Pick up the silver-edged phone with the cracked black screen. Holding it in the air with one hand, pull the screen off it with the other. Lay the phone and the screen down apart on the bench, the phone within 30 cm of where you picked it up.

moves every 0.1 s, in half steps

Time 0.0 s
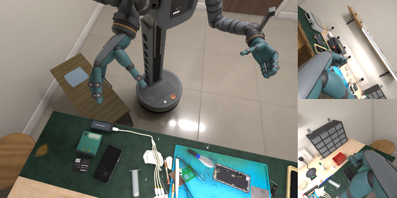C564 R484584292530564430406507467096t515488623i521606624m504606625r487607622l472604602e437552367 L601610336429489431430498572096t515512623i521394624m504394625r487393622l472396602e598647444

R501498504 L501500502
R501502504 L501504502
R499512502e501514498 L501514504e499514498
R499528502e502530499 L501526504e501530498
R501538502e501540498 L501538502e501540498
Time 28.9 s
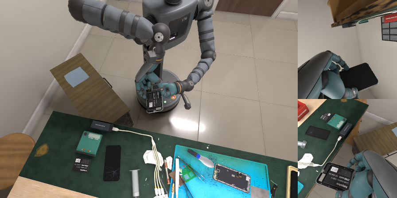C564 R504631315538580453410543500043t515505624i515582625m506544574r490540566l478539559e450574362 L508637314462423449589455500032t516486625i516422626m506455563r490457556l478459551e586667395

Rt500509500i500495500m500500499r500500499l501501499
Rt500508500i501497500m500500497r500500497l501501498
Rt500509500i501494500
Rt500509499i501493499m500500497r500500497l500500498
Rt499509499i500492499m500500497r500501497l500500498
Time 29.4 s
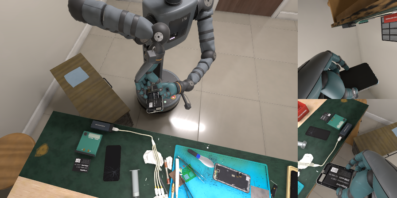C564 R504630314538580453410543500033t516513624i516577625m506544571r490540563l479540557e450574362 L508637314462423449589455500032t516486625i516422626m506455563r490457556l478459551e586667395

Rt499508499i500491499m500500497l500500498
Rt499509500i500490499m500500497r500501498l500501498
Rt500510499i501489498m500500497r500501498l500501498
Rt500512499i501488498 Lt502471493i503529492m500500501r500500501
Rt500513499i501487498 Lt500487498i501513498m500501505r500500503l501502502
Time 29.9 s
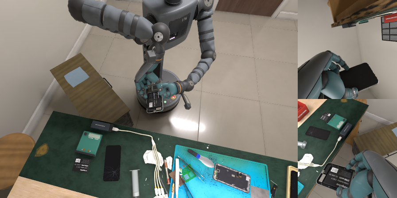C564 R504630314538580453410543500033t516513624i516577625m506544567r490542560l478541554e450574362 L508637314462423449589455500032t516486625i516422626m506455563r490457556l478459551e586667395

Rt500514498i501486498r500500499 Lt499504500i499495500m500499508r500502508l500501504
Rt499515498i501484497 Lt499509500i499489500m500501510r500502508l501502507
Rt499516498i501483497m500500499l500500499 Lt498511500i499487500r500502506
Rt500518498i502482497r500501499 Lt498511499i499488499m500501504r500501503l501501504
Rt500519497i502481496 Lt498508499i500497499l500500502
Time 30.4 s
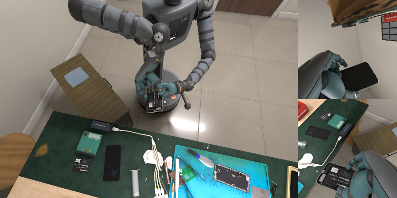C564 R504631315538580453410543500033t516513625i515578625m506544566r490542559l478541553e450574362 L507636314462423449590456500048t515496625i515410626m506457574r490460565l479461559e586667395

Rt501520497i502480496m500501499r500501499l501500499 L501500502500500500500t499502500i500501500r500500501
Rt501521496i502478495r500500499 L501502504t500498500
L503504503i500502500
R499494502t501523496i502476495m500500499r500500498l500501499 L507510504t500497500i500501500
R497490503t501524495i502475494m500500498 L509518504
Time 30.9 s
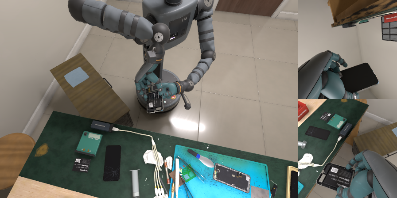C564 R504630314538580453410543500033t516514625i516578625m506545565r490542557l479541552e450574362 L508638315462423449590456500047t515496624i515412625m506457574r490460566l479461560e586668395

R489482499 L510522506
R477474492499500502500 L512522505
R456474485499500504500 L512522505
R438478478500500506500 L512522505
R425482471498502507500 L509520504
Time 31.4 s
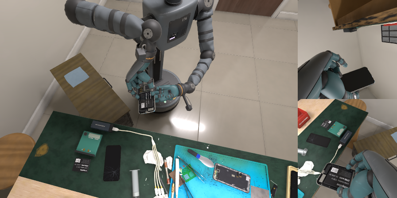C564 R494625311536581453408540500033t515514624i515578625m506545563r490542556l478542552e444579364 L511644315462423449590455500046t515495624i515411625m506457574r490460566l479461560e586670398

R419488469496502509500e467528522 L509518504
R414494468497502511500e470524527 L507512504
R412498467497502511500e472530520
R411508465497502511500e474530518
R414514466497502511500
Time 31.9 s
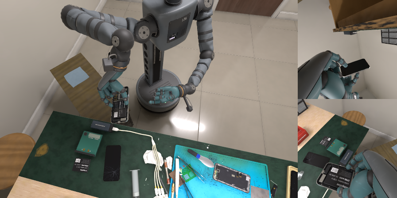C564 R470624301528583452405532500033t515514624i515578625m506545563r490542556l478542552e435588370 L512647315462423449590455500046t515495624i515411625m506457574r490460566l479461560e586671399

R414518468497502513500
R414522468496504514500
R416526467496504514500
R416530467496502514500
R419534469497502513500
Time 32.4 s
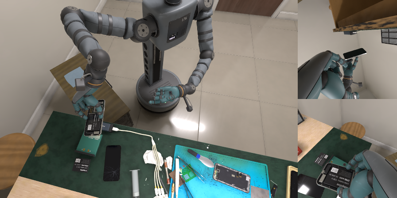C564 R446632291518584449402521501033t515514624i515578625m506545563r490542556l478542552e431591375 L512647315462423449590455500046t515495624i515411625m506457574r490460566l479461560e586671399

R419534469497502513500
R419534469496502514500
R419534469496502514500
R419536469495502512500
R419538469495502512500
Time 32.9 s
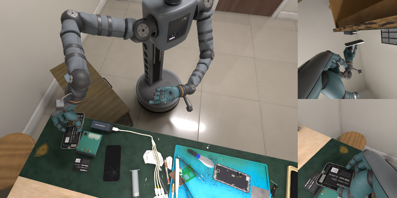C564 R423643282508585447401510502033t515513624i515578625m506545563r490542556l478542552e431594373 L512647315462423449590455500046t515495624i515411625m506457574r490460566l479461560e586671399

R423542472497502513500
R428550472497502513500
R440558477496502509500
R456564485498502507500
R475560492497502505500
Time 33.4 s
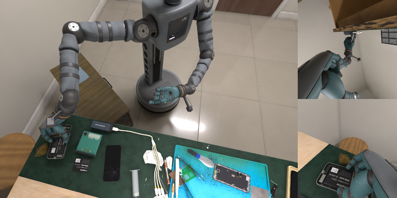C564 R406657275500584446400502503033t515513624i515578625m506545563r490542556l478542552e431601366 L512647315462423449590455500046t515495624i515411625m506457574r490460566l479461560e586671400

R491550498
R499534502
R499518504
hold
R501506502
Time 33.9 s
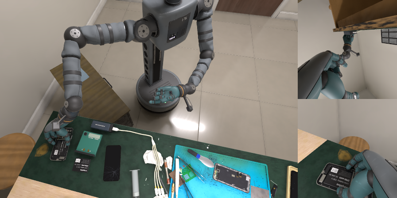C564 R403666274498583445400500504033t516513624i515577625m506545563r490542556l478542552e431603363 L512647316462423449590456500046t515495624i515411625m506457574r490460566l479461560e586671400

hold
hold
R501498502500500500500
hold
hold
L501498504
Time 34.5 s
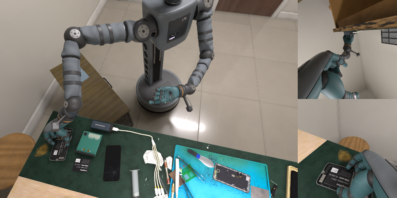C564 R403666274498584445400500504033t516513624i515577625m506545563r490542556l478542552e431603363 L512647315462423449590456500046t515495624i515411625m506457574r490460566l479461560e586671399

hold
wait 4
Rt501523496i503477495
Rt500514498i501486498m500499503r500499502l500500501
Rt499500500i500502500m500498507r500498506l500499503
Rt499493500i499510500m500500508r500499505l501498507
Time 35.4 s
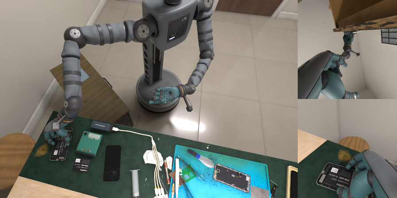C564 R403666274498584445400500504032t516513624i515578625m506543568r490541560l478541553e431603363 L512647316462423449590456500046t515495624i515411625m506457574r490460566l479461560e586671400

Rt499491500i499512500m500500506r500499503
Rt499490500i499512500m500500505r500500502l500499504
Ri500504500r500500502l500500502
Rt500499500i500499500m500500502r500500502
Rt500501500r500500502l500500501
R503498503t500502500r500500502
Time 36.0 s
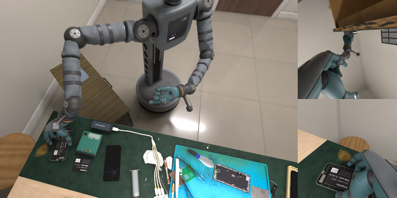C564 R403666274498584445400500504048t515504624i515589626m506543574r490541564l479540559e431603363 L512647315462423449590456500046t515495624i515411625m506457574r490460566l479461560e586671400

R503492503
R504474505r500500501
R508456512500498500500
R517448531499498502500
R525446545495498504500
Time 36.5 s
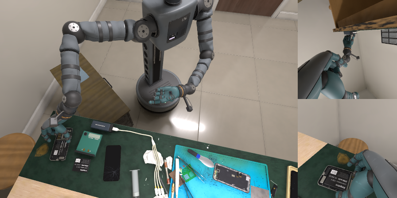C564 R405658277498583445400499503046t515505624i515588626m506543574r490541565l478539560e431598368 L512647315462423449590456500046t515495624i515411625m506457574r490460566l479461560e586671400

R529452552495498504500
R532460555495496504500
R532464555495496504500
R529470550494498502500
R522478540496498501500
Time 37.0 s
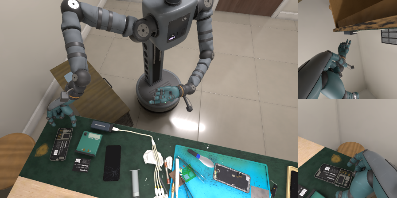C564 R414647291496580440400496501046t515505624i515588626m506543574r490541565l478539560e432587382 L512647316462423449590456500046t515495624i515411625m506457574r490460566l479461560e586671400

R516486527
R508492512
hold
hold
hold
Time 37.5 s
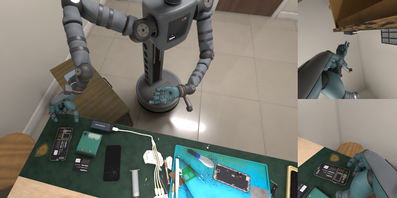C564 R416645294496580440400495500046t515505624i515588626m506543574r490541565l478539560e433586385 L512647315462423449590456500046t515495624i515411625m506457574r490460566l479461560e586671399

R501500504498500501500
hold
hold
R501498502
hold
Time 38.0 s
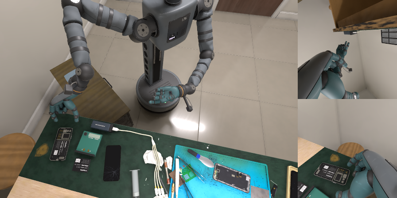C564 R416646294496579439400495500046t515505624i515588626m506543574r490541565l478539560e433586386 L512647316462423449590456500046t515495624i515411625m506457574r490460566l479461560e586671399

hold
hold
hold
hold
hold
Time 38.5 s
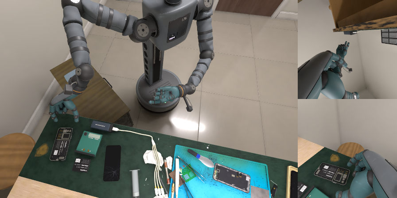C564 R416646294496579439400495500046t515505624i515588626m506543574r490541565l478539560e433586386 L512647316462423449590456500046t515495624i515411625m506457574r490460566l479461560e586671400

done
